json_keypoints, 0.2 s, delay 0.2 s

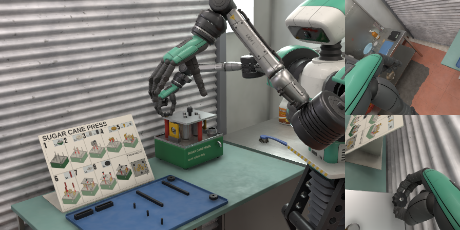R 385 -723 228, 0 -1 -100, 100 5 -1, 25, tips 14 29 124, 24 69 125, 6 68 125, -10 40 64, -21 39 58. L 504 207 526, 0 0 -100, -100 0 0, 96, tips 15 12 123, 21 -106 124, 4 -106 125, -13 -107 122, -28 -104 102. Base. Camera 688 1154 739, -17 -95 -26, -98 18 -4
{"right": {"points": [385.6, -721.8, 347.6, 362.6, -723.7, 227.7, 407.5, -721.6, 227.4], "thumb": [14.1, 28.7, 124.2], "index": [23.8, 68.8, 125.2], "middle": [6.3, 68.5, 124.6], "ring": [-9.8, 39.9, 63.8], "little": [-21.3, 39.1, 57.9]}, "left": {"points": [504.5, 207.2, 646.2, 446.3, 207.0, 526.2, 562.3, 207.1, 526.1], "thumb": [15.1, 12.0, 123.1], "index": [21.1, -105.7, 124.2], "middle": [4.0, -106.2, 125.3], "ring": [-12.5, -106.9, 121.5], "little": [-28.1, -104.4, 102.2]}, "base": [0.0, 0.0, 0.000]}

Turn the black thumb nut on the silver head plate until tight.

{"right": {"points": [385.6, -720.7, 345.8, 372.4, -712.8, 225.9, 397.4, -728.0, 225.7], "thumb": [17.4, 42.7, 120.7], "index": [22.9, 60.9, 124.1], "middle": [6.3, 63.2, 123.5], "ring": [-9.8, 39.8, 59.3], "little": [-20.2, 40.1, 54.3]}, "left": {"points": [504.5, 207.5, 646.2, 446.3, 207.2, 526.3, 562.3, 207.4, 526.1]}, "base": [0.0, 0.0, 0.001]}
